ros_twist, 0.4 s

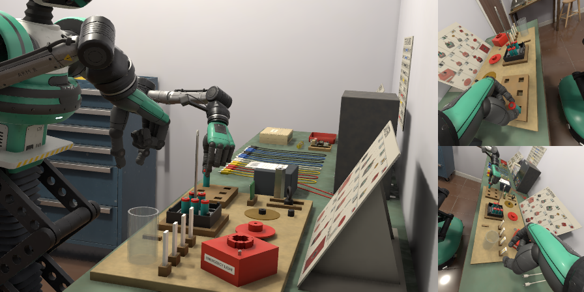R 448 -366 235, -15 8 -98, 48 88 0, 13, tips 15 27 124, 15 67 126, 7 43 74, -10 40 66, -22 39 59. L 425 224 80, -18 -10 -98, -49 87 0, 6, tips 15 -31 125, 15 -60 126, 7 -44 74, -10 -41 66, -21 -39 59. Base. Camera 800 -1215 438, -23 95 -19, 97 24 4

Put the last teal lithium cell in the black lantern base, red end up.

right_twist: {linear: {x: 0.000, y: 0.000, z: 0.000}, angular: {x: 0.00, y: 0.00, z: 0.00}}
right_gripper: {position: 0.013}
right_thumb: {thumb_x: 0.000, thumb_y: 0.000, thumb_z: 0.000}
right_index: {index_x: 0.000, index_y: 0.000, index_z: 0.000}
right_middle: {middle_x: 0.000, middle_y: 0.000, middle_z: 0.000}
right_ring: {ring_x: 0.000, ring_y: 0.000, ring_z: 0.000}
right_little: {little_x: 0.000, little_y: 0.000, little_z: 0.000}
left_twist: {linear: {x: 0.000, y: -0.001, z: 0.052}, angular: {x: 0.00, y: 0.00, z: 0.00}}
left_gripper: {position: 0.000}
left_thumb: {thumb_x: 0.001, thumb_y: -0.021, thumb_z: -0.005}
left_index: {index_x: 0.005, index_y: 0.018, index_z: -0.005}
left_middle: {middle_x: 0.000, middle_y: 0.000, middle_z: -0.010}
left_ring: {ring_x: 0.000, ring_y: 0.000, ring_z: -0.010}
left_little: {little_x: 0.001, little_y: -0.002, little_z: -0.011}
cmd_vel: {linear: {x: 0.000, y: 0.000}, angular: {z: 0.000}}
